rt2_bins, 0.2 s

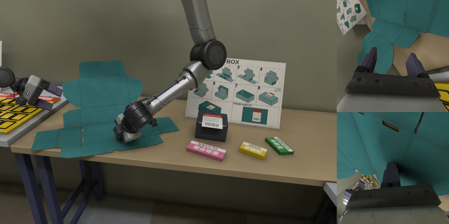R -30 -61 16, 56 37 -74, -62 -40 -68, 0. L 71 196 122, 22 -80 -56, 16 60 -78, 72. Base. Camera -771 -122 457, 90 -14 -42, -13 -99 5

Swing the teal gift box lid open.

0 128 128 128 128 128 128 255 117 120 119 156 178 146 60 128 128 128
